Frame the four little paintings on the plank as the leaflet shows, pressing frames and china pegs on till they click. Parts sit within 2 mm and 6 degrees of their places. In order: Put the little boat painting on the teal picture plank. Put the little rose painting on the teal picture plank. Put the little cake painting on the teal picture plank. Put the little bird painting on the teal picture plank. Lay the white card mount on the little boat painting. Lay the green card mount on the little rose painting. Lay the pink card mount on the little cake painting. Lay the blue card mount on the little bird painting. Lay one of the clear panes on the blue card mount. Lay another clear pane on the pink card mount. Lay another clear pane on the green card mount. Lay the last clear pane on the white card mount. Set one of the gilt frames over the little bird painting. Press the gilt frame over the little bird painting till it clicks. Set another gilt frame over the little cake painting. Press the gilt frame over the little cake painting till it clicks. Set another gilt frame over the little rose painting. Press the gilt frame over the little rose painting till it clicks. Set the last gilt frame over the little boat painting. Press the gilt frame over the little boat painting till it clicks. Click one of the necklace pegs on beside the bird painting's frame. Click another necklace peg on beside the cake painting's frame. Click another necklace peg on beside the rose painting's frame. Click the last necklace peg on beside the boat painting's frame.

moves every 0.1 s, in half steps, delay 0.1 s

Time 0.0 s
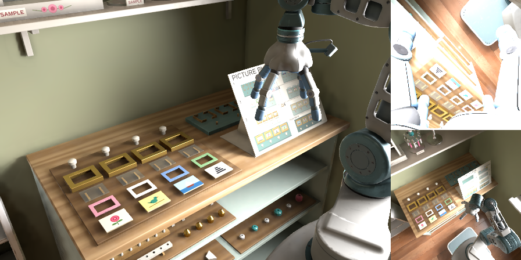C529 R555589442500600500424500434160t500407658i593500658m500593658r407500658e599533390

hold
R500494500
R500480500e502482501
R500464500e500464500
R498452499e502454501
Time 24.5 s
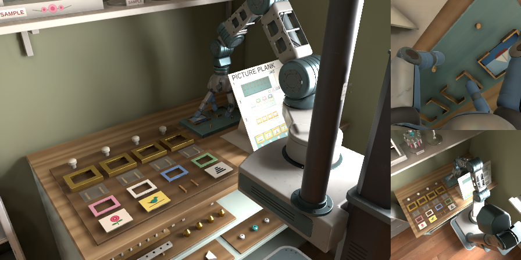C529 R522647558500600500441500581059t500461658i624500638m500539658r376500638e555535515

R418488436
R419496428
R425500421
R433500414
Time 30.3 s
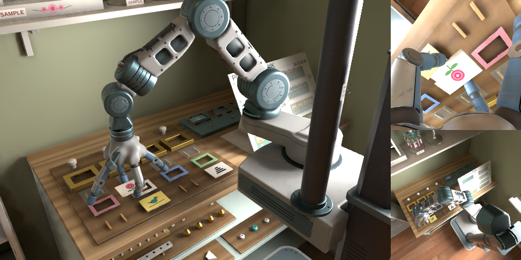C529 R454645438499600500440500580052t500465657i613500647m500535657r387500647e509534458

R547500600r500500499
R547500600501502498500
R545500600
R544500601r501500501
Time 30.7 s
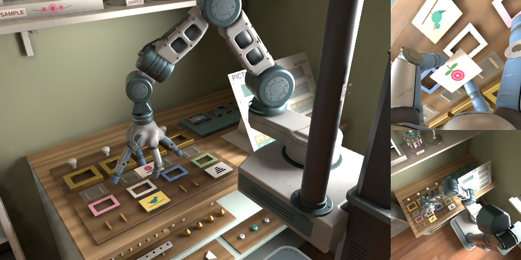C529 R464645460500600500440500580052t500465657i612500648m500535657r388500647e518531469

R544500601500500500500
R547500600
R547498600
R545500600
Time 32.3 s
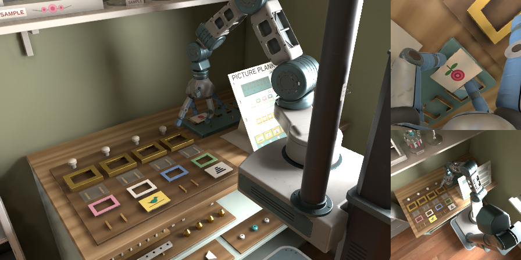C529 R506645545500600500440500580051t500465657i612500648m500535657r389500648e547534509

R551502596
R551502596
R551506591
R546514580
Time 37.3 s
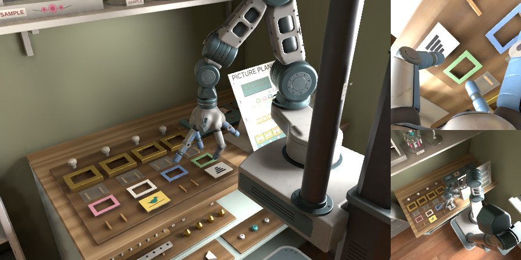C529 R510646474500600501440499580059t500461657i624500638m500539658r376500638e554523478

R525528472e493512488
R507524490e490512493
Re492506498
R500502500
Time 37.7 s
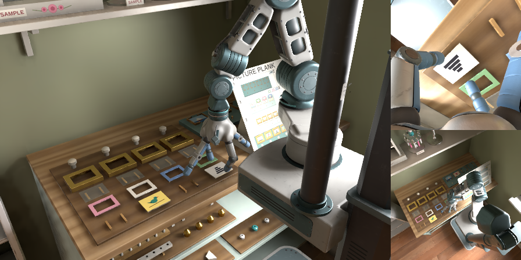C529 R515651469500600500440500580059t500461657i624500638m500539658r376500638e553525476

hold
hold
R500510500
R500520500
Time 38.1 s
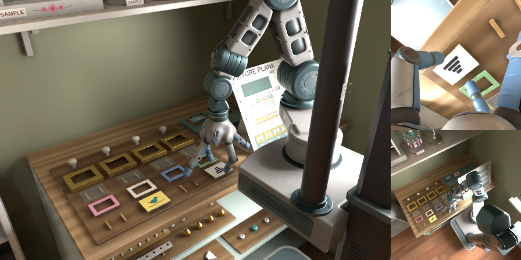C529 R515651468500600500440500580059t500461657i624500638m500539658r376500638e552525476

R500522500e489514495
R500518500e495514496
R503514499e493512497
R498510499e496508498
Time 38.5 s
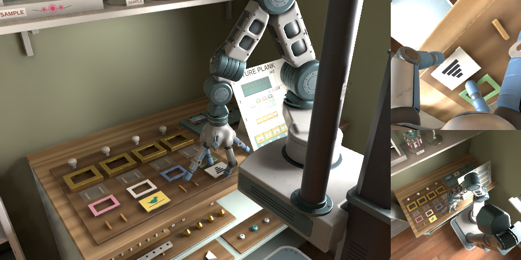C529 R515655468500600500440500580059t500461657i624500638m500539658r376500638e550528475

hold
R502500501
hold
hold
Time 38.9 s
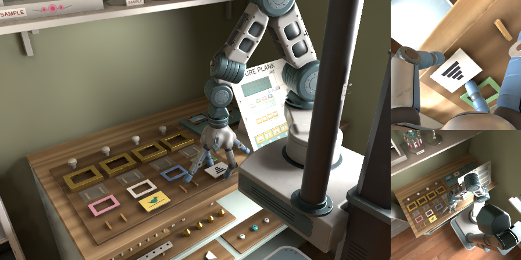C529 R515657468500600500440500580058t500461657i624500638m500539657r376500638e549528475

Rt500505500m500495500
hold
Rt500505500m500495500
Rt500502499m500496499r501500501
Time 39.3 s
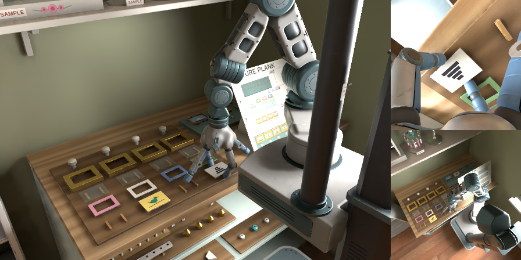C529 R515657468500600500440500580052t500465658i624500638m500536658r376500638e550528475

R500502500i497500503m500495498r505500504
Rt500503499i496500504m500493498r506500505
R500498500t500504499i495500504r506500505
R500486500i496500503r507500505
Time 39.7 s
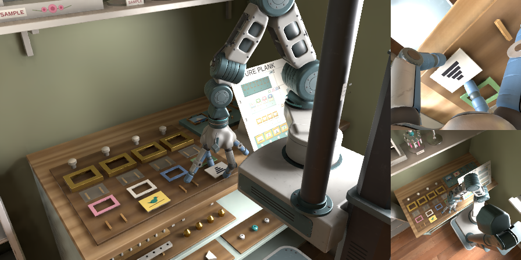C529 R515657468500600500440500580051t500465657i621500641m500535657r381500642e549528475

R498472504
R488456516i494500504r505500503
R472446535
R455456561i495500504r501500501
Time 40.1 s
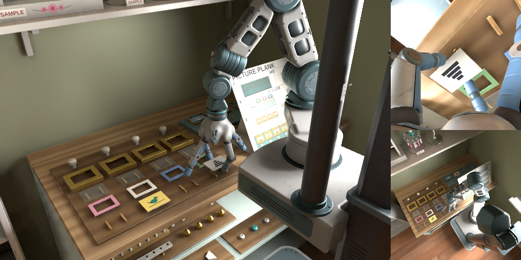C529 R513650471500600500440500580051t500465657i615500645m500535657r388500647e554526477

R442476579
R434492586
R433498588
R433500588
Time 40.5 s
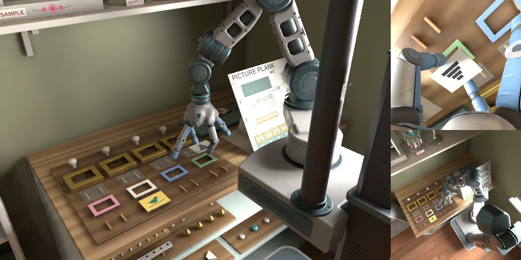C529 R501645487500600499440501580051t500465657i612500648m500535657r388500648e552527483

R434500590
R439500593
R449500595
R474500601e481526544
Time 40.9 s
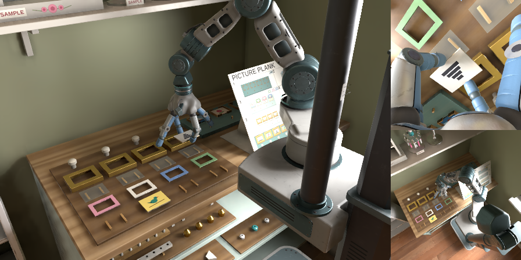C529 R488645507501600499440501580051t500465657i612500648m500535657r388500648e541532491

R500500605e502524546
R533500601
R555500593
R567500586
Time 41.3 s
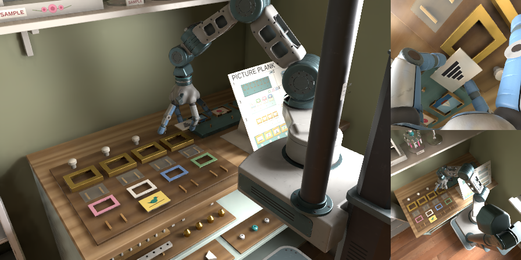C529 R490645528500600500440501580051t500465657i612500648m500535657r388500648e540537501

R573500584
R574500582
R572498581
R574500582
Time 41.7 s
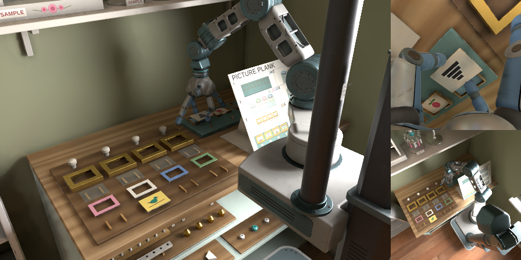C529 R505645546500600500440500580051t500465657i612500648m500535657r388500648e549537508

R574500582
R574500582
R571500583e540522537
R573500584
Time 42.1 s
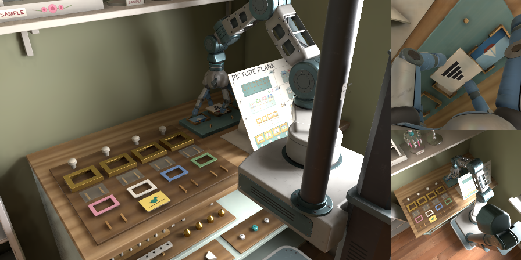C529 R521645564500600500440500580051t500465657i612500648m500535657r388500648e557539516

R574500582
R572502581500502500500
R570504580
R566510574
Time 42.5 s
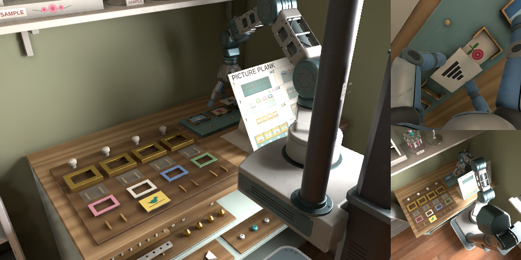C529 R537645582500600499441501580051t500465657i612500648m500535657r388500648e565545525

R554518562
R533526538
R514528518
R502516505
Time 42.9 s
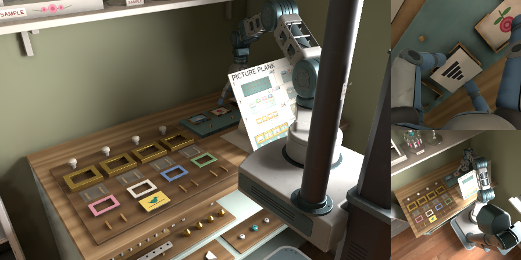C529 R546649593500600499441501581051t500465657i612500648m500535657r388500648e569551532

R500506500
hold
hold
R498506499
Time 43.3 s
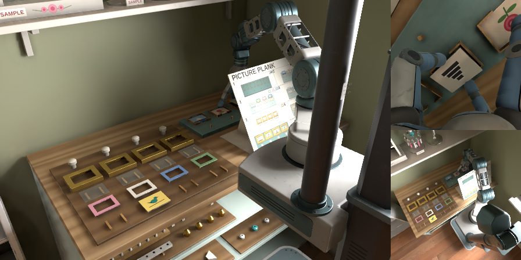C529 R547651593500600500441500581051t500465657i612500648m500535657r388500648e569553533

R498514499
R500514500
R500510500
R500506500
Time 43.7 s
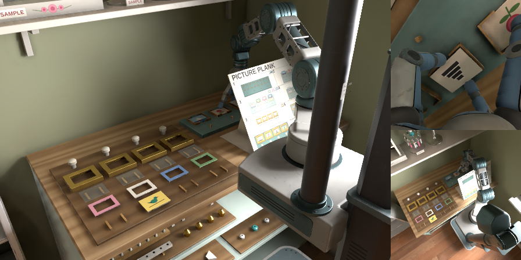C529 R547653593500600500441500581051t500465657i612500648m500535657r388500648e568554534

hold
R500502500
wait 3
Rt500502499m500497499
Rt500501500m500501500
Rt500498500m500502500
Rt500497500m500503500
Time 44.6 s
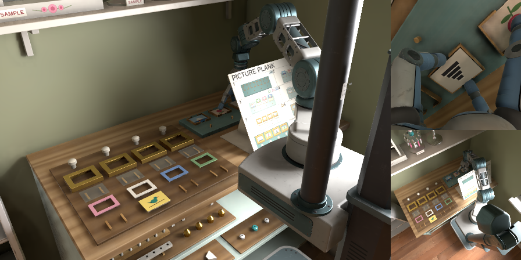C529 R547654593500600500441500581052t500465657i612500648m500536658r388500648e568554534

Rt500497500
Ri503500498r497500498
R500492500i507500494r493500495
R498478499i509500493r491500493
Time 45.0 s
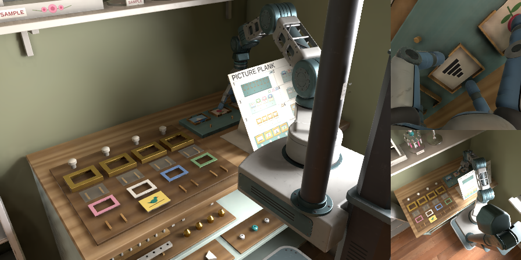C529 R547654593500600500441500581058t500462657i612500648m500539658r388500647e568554534

R489466486i508500493r492500493
R472460466i506500495r494500495
R454464444
R437478427i502500498e482466456
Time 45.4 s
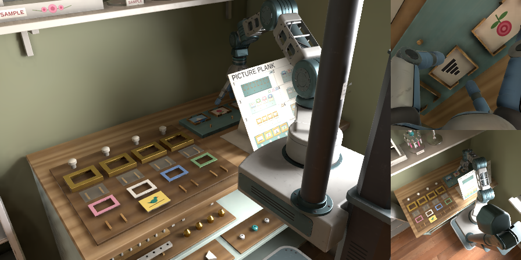C529 R543647588500600500441500581058t500461657i622500640m500539658r377500639e567547528

R431490418r499500499
R432498416
R427500416
R427500416
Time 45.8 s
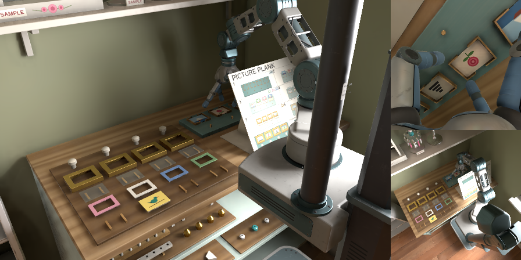C529 R530645573500600500441500581058t500461657i624500639m500539658r376500638e563542521

R430498415
R430500415
R430500415
R430500415
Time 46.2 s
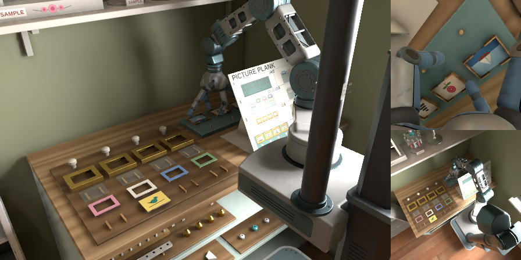C529 R513645553500600500441500581058t500461657i624500638m500539658r376500638e553537511

R434500412500498500500e470494461
R438500408
R449500404
R453500400
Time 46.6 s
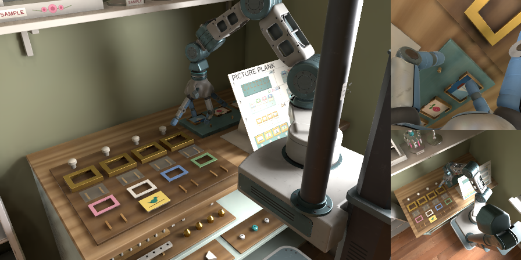C529 R500645536500600501440500580058t500461657i624500638m500539658r376500638e548536504

R460500399
R466498397
R468498396
R469500394
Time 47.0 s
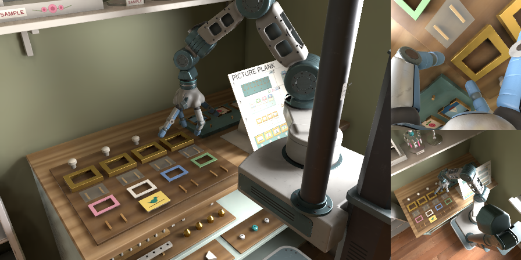C529 R491645515500600501440500580058t500461657i624500638m500539658r376500638e543533495

R469500394
R469500394
R469500394
R469500394
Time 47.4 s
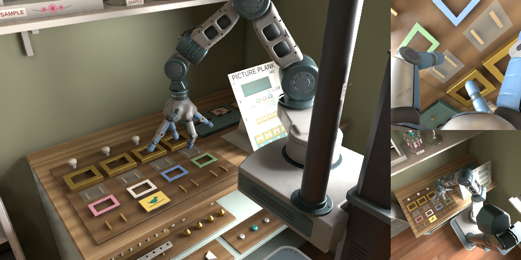C529 R485645492500600500440500580058t500461657i624500638m500539658r376500638e538531485

R469500394e476506457
R468500396
R468500396
R467500393
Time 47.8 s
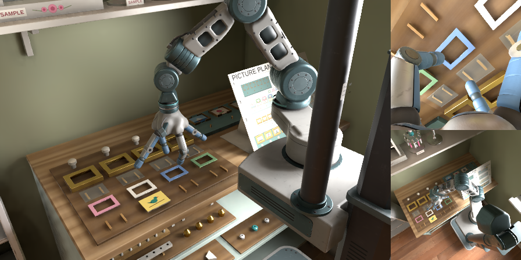C529 R478645469500600500440500580058t500461657i624500638m500539658r376500638e532532476

R469500394
R470502397
R470508401
R474516412
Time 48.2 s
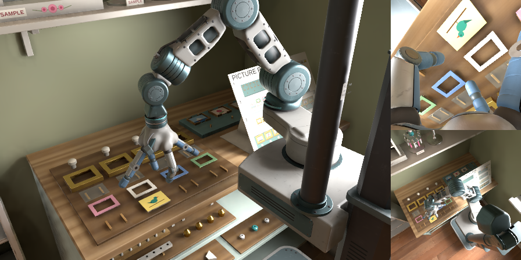C529 R470645444500600500440500580058t500461657i624500638m500539658r376500638e522535462

R482524436
R491530469
R495524491
R498512499
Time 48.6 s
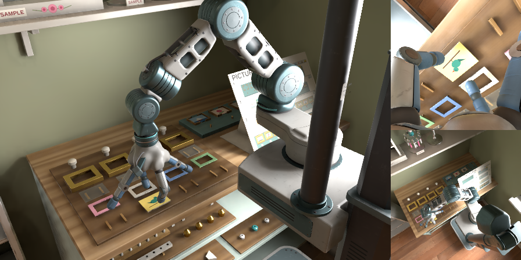C529 R467650433500600500440500580058t500461657i624500638m500539658r376500638e516539456

hold
R502500501
hold
hold
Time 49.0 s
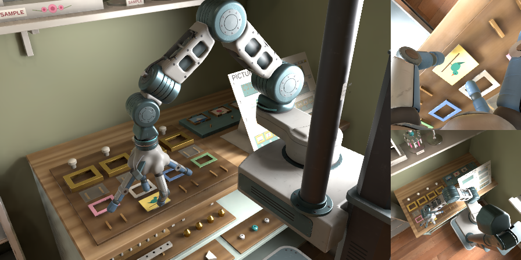C529 R467651432500600500440500580058t500461657i624500638m500539658r376500638e516539456

R500508500
R502518501
R503522499
R501520498
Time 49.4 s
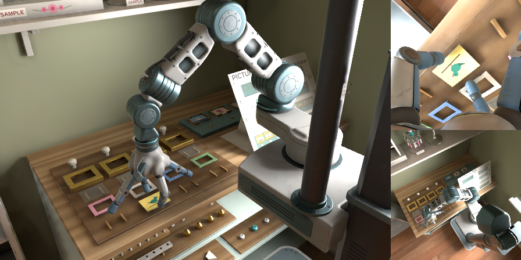C529 R467653432500600500440500580058t500461657i624500638m500539658r376500638e516540456

R500514500
R499510502
hold
R500502500
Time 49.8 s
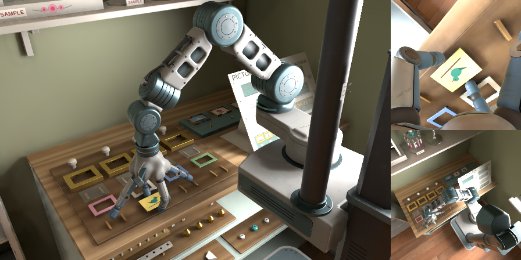C529 R467657432500600500440500580058t500461657i624500638m500539657r376500638e514542455

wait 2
Rt500505500m500495500
hold
Rt500505500m500495500
Rt500502499i499500500m500496499r501500501
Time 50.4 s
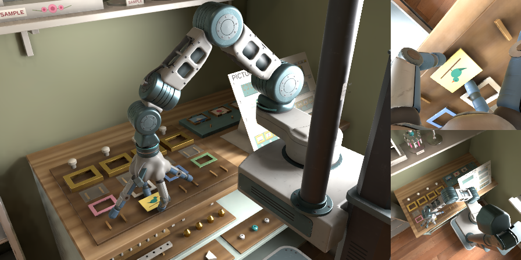C529 R467657432500600500440500580053t500464657i624500638m500537658r376500638e514542455

Ri497500503m500495498r503500503
Rt500503499i494500505m500493498r505500504
R500494500i493500505r505500504
R500480500i494500505m500495499r504500504
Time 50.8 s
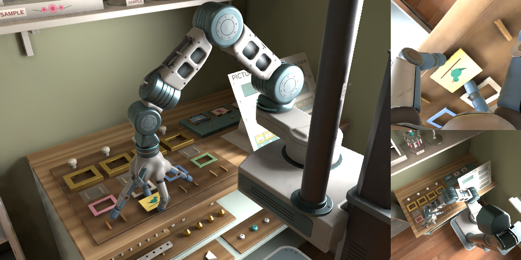C529 R467657432500600500440500580051t500465657i620500642m500535657r380500641e514542455

R504462511i494500505r507500505
R510448529
R518450555i497500502r503500502
R525466581i501500499r502500502e546478551
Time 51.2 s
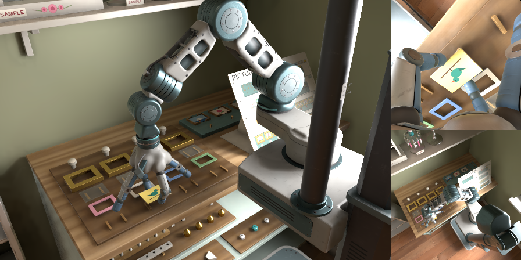C529 R469648436500600500440500580051t500465657i613500647m500536657r387500647e520536461

R528482598e545484555
R532492604i499500501r502500501e540488555
R533498602r497500498
R533502602
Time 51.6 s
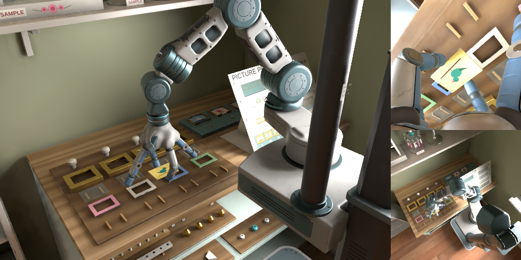C529 R474644454500600500440500580051t500465657i614500646m500536657r388500648e528533469

R530500603i502500498r500500499
R532500604i504500497r499500499
R532500604i502500498r501500500
R533500602i499500500r502500502
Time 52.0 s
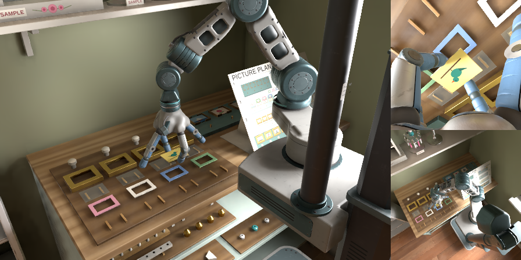C529 R481645476500600500440500580051t500465657i614500646m500536657r386500646e535532479

R531500602
R531500602i497500502
R532500604r498500498
R532500604r495500496
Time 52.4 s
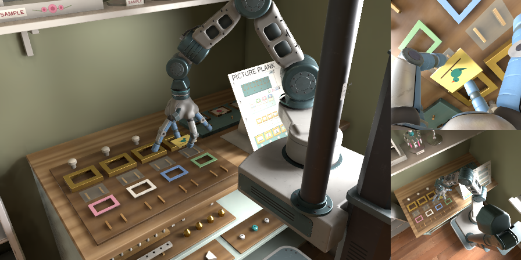C529 R488645498500600500440500580051t500465657i613500647m500536657r388500648e540532488

R532500604r497500497
R531500602r501500501
R533500601r504500503
R535500602e524518543
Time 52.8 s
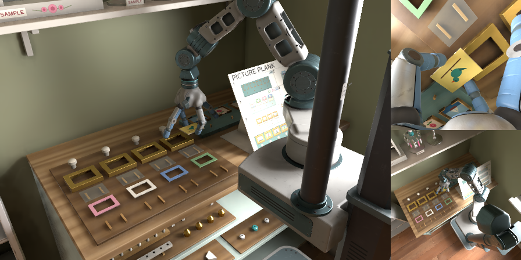C529 R494645521500600500440500580051t500465657i611500648m500536657r385500645e544533498

R542500601r500500499
R550500595r500500499
R557500590r501500500
R566500585
